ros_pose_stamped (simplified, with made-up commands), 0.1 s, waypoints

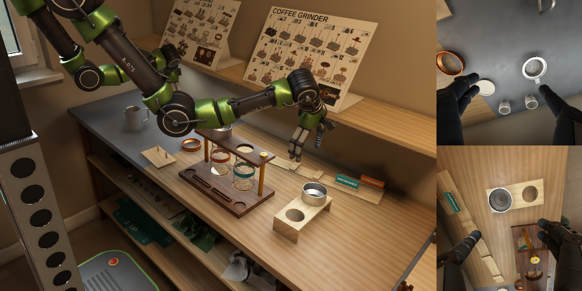R 565 -580 1067, -1 0 -100, -100 4 1, 95, tips 0 -56 145, 12 55 147, -12 55 147. L 622 177 989, 12 0 -99, 45 89 5, 101, tips 0 60 146, 12 -58 147, -12 -58 147. Base. Camera -247 -1043 1623, 58 62 -52, 73 -68 0
right_pose: {position: {x: 0.5646, y: -0.5796, z: 1.0665}, orientation: {x: 0.693, y: -0.721, z: -0.002, w: 0.003}}
right_gripper: {position: 0.0947}
right_thumb: {thumb_x: 0.0000, thumb_y: -0.0565, thumb_z: 0.1452}
right_index: {index_x: 0.0115, index_y: 0.0551, index_z: 0.1468}
right_middle: {middle_x: -0.0115, middle_y: 0.0555, middle_z: 0.1467}
left_pose: {position: {x: 0.6222, y: 0.1771, z: 0.9894}, orientation: {x: 0.235, y: 0.970, z: 0.012, w: 0.059}}
left_gripper: {position: 0.1009}
left_thumb: {thumb_x: 0.0000, thumb_y: 0.0598, thumb_z: 0.1459}
left_index: {index_x: 0.0115, index_y: -0.0582, index_z: 0.1469}
left_middle: {middle_x: -0.0115, middle_y: -0.0582, middle_z: 0.1470}
base: {forward: 0.0000, left: 0.0000, turn_left: 0.000}

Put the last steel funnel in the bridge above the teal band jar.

right_pose: {position: {x: 0.5641, y: -0.5790, z: 1.0401}, orientation: {x: 0.696, y: -0.718, z: -0.003, w: 0.002}}
right_gripper: {position: 0.0952}
right_thumb: {thumb_x: 0.0000, thumb_y: -0.0567, thumb_z: 0.1452}
right_index: {index_x: 0.0115, index_y: 0.0564, index_z: 0.1468}
right_middle: {middle_x: -0.0115, middle_y: 0.0559, middle_z: 0.1466}
left_pose: {position: {x: 0.6224, y: 0.1767, z: 0.9631}, orientation: {x: 0.236, y: 0.970, z: 0.011, w: 0.057}}
left_gripper: {position: 0.1008}
left_thumb: {thumb_x: 0.0000, thumb_y: 0.0601, thumb_z: 0.1458}
left_index: {index_x: 0.0115, index_y: -0.0586, index_z: 0.1469}
left_middle: {middle_x: -0.0115, middle_y: -0.0586, middle_z: 0.1469}
base: {forward: 0.0000, left: -0.0005, turn_left: -0.001}
